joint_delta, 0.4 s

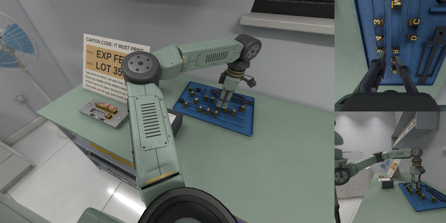R joints -42 109 89 92 71 91 45, 756 -53 896, -1 0 -100, 100 -10 -1, 24. Torso joints 588. Base. Head 21 46. Camera 231 28 1318, 64 24 -73, 35 -94 0

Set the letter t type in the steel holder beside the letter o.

R536489517481515484483500 B500500500
